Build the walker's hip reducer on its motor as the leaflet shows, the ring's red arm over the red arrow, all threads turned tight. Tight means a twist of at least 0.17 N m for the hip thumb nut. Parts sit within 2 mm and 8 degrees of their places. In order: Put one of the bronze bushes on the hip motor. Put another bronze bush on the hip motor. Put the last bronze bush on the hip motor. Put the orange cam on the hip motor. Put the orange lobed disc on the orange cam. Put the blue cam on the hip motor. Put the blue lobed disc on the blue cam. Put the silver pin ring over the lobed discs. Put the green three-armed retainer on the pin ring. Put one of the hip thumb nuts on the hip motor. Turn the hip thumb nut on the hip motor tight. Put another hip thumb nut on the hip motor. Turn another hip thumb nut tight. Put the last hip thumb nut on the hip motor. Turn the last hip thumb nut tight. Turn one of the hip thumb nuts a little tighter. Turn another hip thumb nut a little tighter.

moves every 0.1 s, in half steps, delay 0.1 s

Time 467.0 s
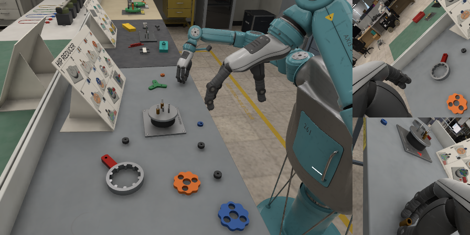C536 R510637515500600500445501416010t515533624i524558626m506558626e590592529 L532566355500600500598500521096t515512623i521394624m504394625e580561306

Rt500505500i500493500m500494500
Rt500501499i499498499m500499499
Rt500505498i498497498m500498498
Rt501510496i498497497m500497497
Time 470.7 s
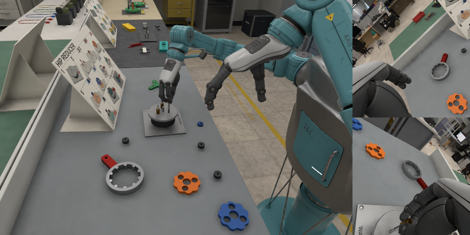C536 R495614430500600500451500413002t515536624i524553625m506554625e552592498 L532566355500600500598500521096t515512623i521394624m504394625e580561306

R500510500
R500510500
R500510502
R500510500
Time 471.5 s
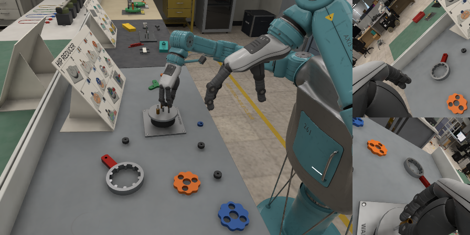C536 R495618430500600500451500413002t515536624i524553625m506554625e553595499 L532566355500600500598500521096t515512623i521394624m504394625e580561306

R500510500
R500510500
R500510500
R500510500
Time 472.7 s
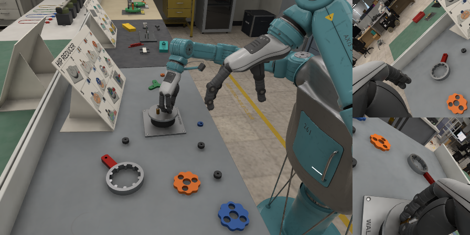C536 R495624430500600500451500413002t515536624i524553625m506554625e554597500 L532566355500600500598500521096t515512623i521394624m504394625e580561306

Rt500504499i499498499m500498499
Rt501500500i500499500m500499500
Rt500499500i500501500m500501500
Rt500499500i500502500m500502500
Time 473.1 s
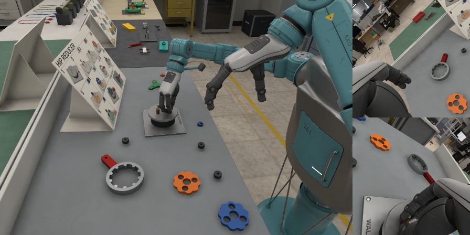C536 R495624430500600500451500413004t515535624i524554626m506555625e554597500 L532566355500600500598500521096t515512623i521394624m504394625e580561306

Rt500498500i500502500m500503500
Rt500497500i500503500m500503500
Rt500497500i500503500m500503500
Rt500499500i500505500m500504500
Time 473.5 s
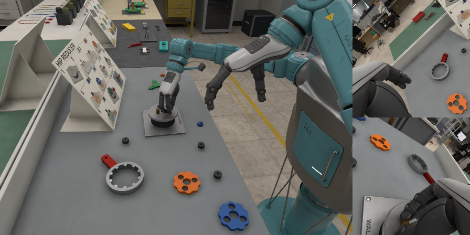C536 R495625430500600500451500413009t515533624i524556625m506557625e554597500 L532566355500600500598500521096t515512623i521394624m504394625e580561306

hold
hold
hold
hold
R500482500
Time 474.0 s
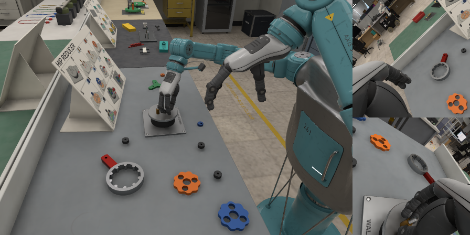C536 R495625430500600500451500413014t515532624i524561625m506561625e554597500 L532566355500600500598500521096t515512623i521394624m504394625e580561306

R500462500
R500446500e492472491
R500442500m501500500e494468493
R502450500
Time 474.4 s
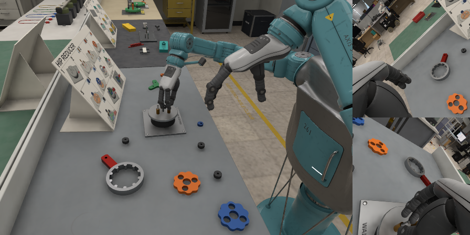C536 R495618430500600500451500413014t515532624i524561625m506561625e553594499 L532566355500600500598500521096t515512623i521394624m504394625e580561306

R500464500
R500480500
hold
hold
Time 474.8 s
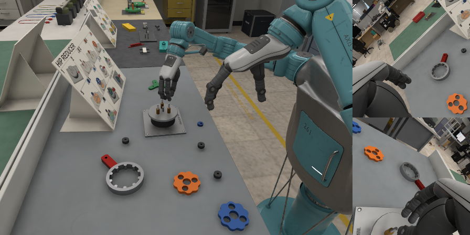C536 R495609430500600500451500413014t515532624i524561625m507561625e552590497 L532566355500600500598500521096t515512623i521394624m504394625e580561306

hold
Rt500499501i500503501
Rt499490502i499514503m499493494
Rt499474502i497528502m498482476
Rt500463499i494536498m499483460
Rt501466497i495530496m500491462
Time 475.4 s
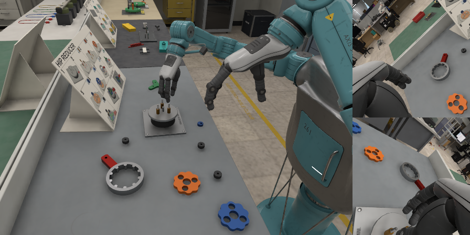C536 R495609430500600500451500413034t514516627i522582628m505547609e552590497 L532566355500600500598500521096t515512623i521394624m504394625e580561306

Ri494517496m501500475
Ri496507498m501501489
Rm501500495
Rm500500498
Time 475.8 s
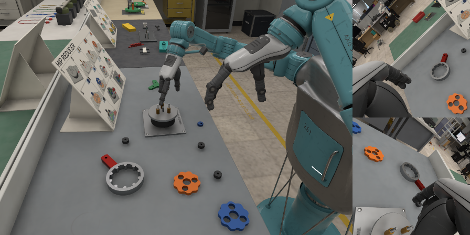C536 R495609430500600500451500413071t515489623i516605624m506544576e552590497 L532566355500600500598500521096t515512623i521394624m504394625e580561306

R498502511t500509501i500496501m500500499
R496504531500504502500t500515501i500490501
R494506558500510500500t500515501i500487501
R490510582500516500500t500512500
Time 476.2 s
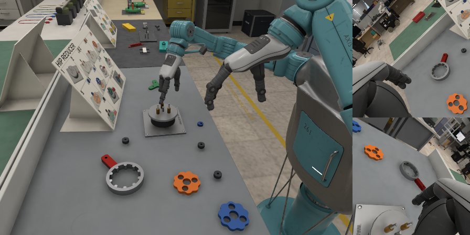C536 R494610435499600500449499414056t516499624i515596626m506543574e554591501 L532566355500600500598500521096t515512623i521394624m504394625e580561306

R488512600500520500500t500513500i500491499
R487514615500526500500t500514500i500490500
R486514623500530500500t500513500i500489500
R485514626502532500500t500509500i500488500e548496545
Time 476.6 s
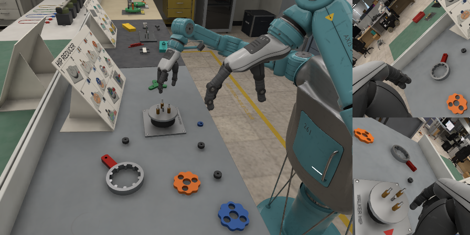C536 R491613457499600500435499424033t515515625i515583626m506543574e563592512 L532566355500600500598500521096t515512623i521394624m504394625e580561306

R484514624502534500500t500498500i500499500
R484514624500534500500t500503499i500495499m500500498
R485516626500534500500t500502500i500495500m500501500
R485516626502536500500i500495500m500500501
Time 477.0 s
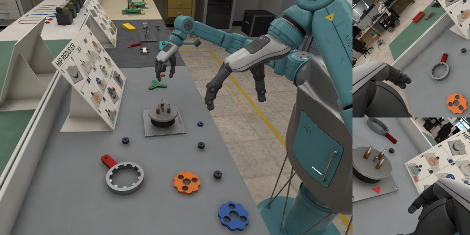C536 R488616484500600500418499442025t515520624i515575625m506544573e572592519 L532566355500600500598500521096t515512623i521394624m504394625e580561306

R486516623502534500500i500499500m500500501
R487514625500532502500t500506499i500495499m500500499
R486514621500530502500t500501500i500498500m500500499
R487514615502526500500t500504499i500495499m500500499
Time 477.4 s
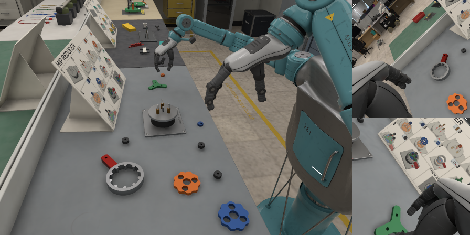C536 R485619508500600500408500461020t516523624i516572625m506544574e574592521 L532566355500600500598500521096t515512623i521394624m504394625e580561306

R487518598502520500500t500498500i500501500m500500501
R489522578502514500500e483496487
R492528551e488496490
R497532523502502502500
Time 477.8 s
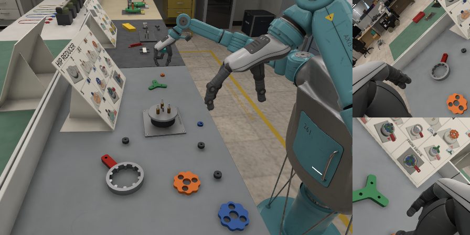C536 R482623529500600500403500476018t516524624i516570625m506544574e572592519 L532566355500600500598500521096t515512623i521394624m504394625e580561306

R497528505
hold
R500502498500500500500
hold
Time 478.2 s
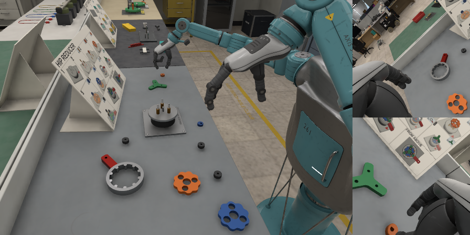C536 R482628532499600501403500477020t515523624i516571625m506544574e571593519 L532566355500600500598500521096t515512623i521394624m504394625e580561306

hold
R502522502500502500500
R504542501498504498500
R504548501
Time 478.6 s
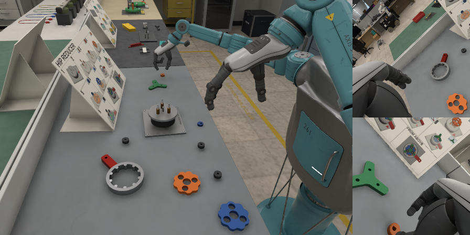C536 R482632532500600500402500479020t515523624i516571625m506544574e573594519 L532566355500600500598500521096t515512623i521394624m504394625e580561306

R502538500
R502522500
R500508500
hold
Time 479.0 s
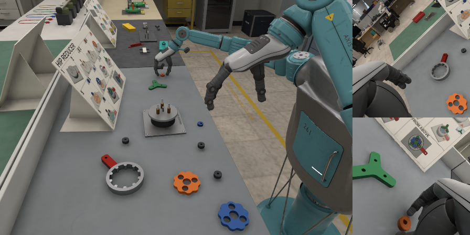C536 R483638532500600500402500479020t515523624i516571625m506544574e573596520 L532566355500600500598500521096t515512623i521394624m504394625e580561306

Rt500502500i500499500
Rt500504500i500497500
hold
Rt499503500i499497500
Rt499503500i499497500
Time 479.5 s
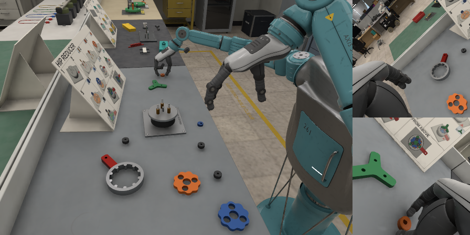C536 R483638532500600500402500479016t516526624i516569625m506544574e573596520 L532566355500600500598500521096t515512623i521394624m504394625e580561306

Ri500497500
Rt500503500i500496500
Rt500503500i500496500
Rt500503500i500496500
